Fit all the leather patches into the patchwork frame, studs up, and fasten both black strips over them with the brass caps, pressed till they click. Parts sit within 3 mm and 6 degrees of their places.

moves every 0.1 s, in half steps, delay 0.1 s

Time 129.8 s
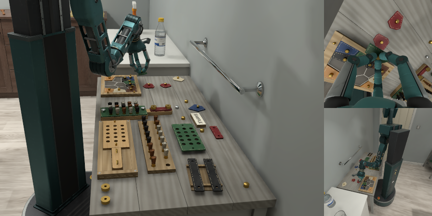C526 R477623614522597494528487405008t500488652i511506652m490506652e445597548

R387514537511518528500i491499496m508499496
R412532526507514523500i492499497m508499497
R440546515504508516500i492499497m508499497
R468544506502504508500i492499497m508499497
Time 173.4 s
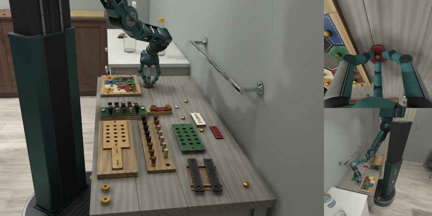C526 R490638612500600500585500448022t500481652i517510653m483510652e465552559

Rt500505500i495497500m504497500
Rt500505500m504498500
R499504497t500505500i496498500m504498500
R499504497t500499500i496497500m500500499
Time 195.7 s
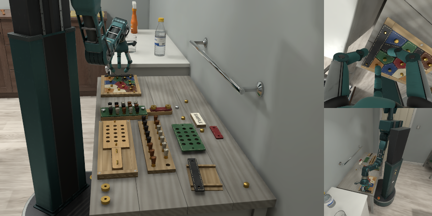C526 R452628632499600500514500401055t500464652i531518653m469518653e441588552

R561466441500516500500
R581482420500524500500
R589494407498528499500
R589500402498528499500
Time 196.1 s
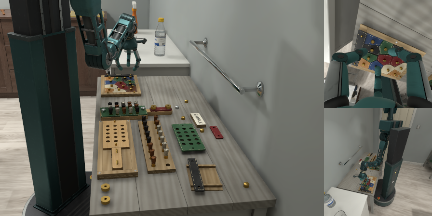C526 R466622619499600501500501400058t500463652i532519653m468518653e442589546

R587502398498528499500
R584500396498530499500
R580500394498530499500
R577502392498530499500
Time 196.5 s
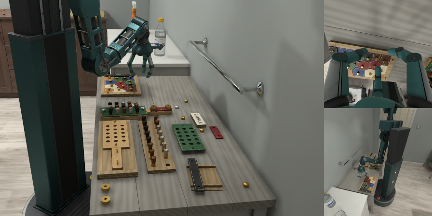C526 R484622597499600501479501402058t500463652i532519653m468519653e442592534

R574502388498532499500
R573500387498532499500
R569500385498532499500
R563502384498534499500
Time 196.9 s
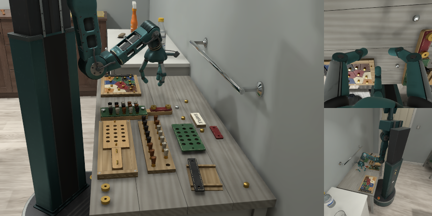C526 R499622573499600501457501410058t500463652i532519653m468519653e440592528

R560502382498534499500
R559500379498532499500
R555500377497532498500
R551502377497534498500
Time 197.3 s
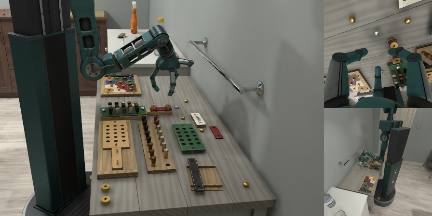C526 R513622545500600501434501424058t500463652i532519653m468519653e442592525

R547502376497532501500
R544500372497532501500
R541500370498530499500
R536500370498530499500
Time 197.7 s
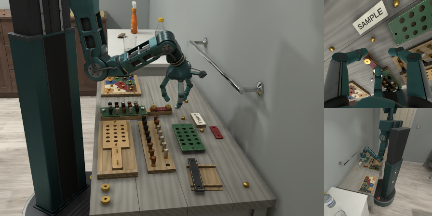C526 R522622518500600501419500442058t500463652i532519653m468519653e449591521

R532500370497528501500
R527500369497528501500
R523500369498528499500
R519500367498526499500
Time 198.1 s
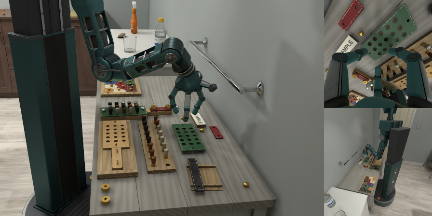C526 R527623494499600501409500458058t500463652i532519653m468519653e455589515

R515500367498526499500
R511500366498526499500
R505500368498524499500
R501500367497522501500
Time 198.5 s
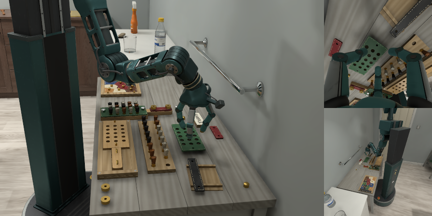C526 R530623466500600501403500475058t500463652i532519653m468519653e463585503

R496506371497522501500
R493514379498522499500
R491532406498516499500
R493546438498510499500
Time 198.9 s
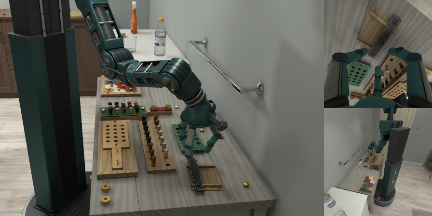C526 R528626437500600501400500492058t500463652i532519653m468519653e468575485

R497544470
R499530490498502499500
R500516500
hold
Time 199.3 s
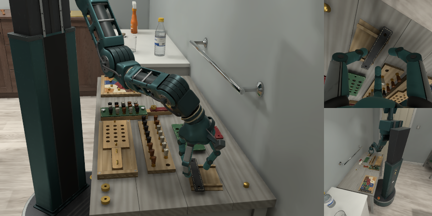C526 R528633433500600500400500494058t500463652i532519653m468519653e468573483

R500500500
hold
R500500500
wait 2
R503510499t500505500i495497500m504497500
R504518498
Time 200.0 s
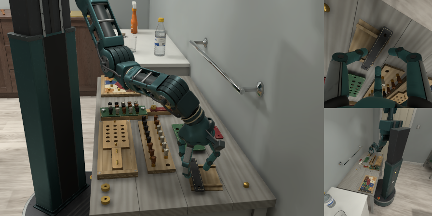C526 R528633433500600500400500494058t500463652i532519653m468519653e468574483

R504522498t500505500i495497500
R503520499t500505500i495497500m504497500
R503518499t500505500i495497500m504497500
R500514500t500505500i495497500m504497500
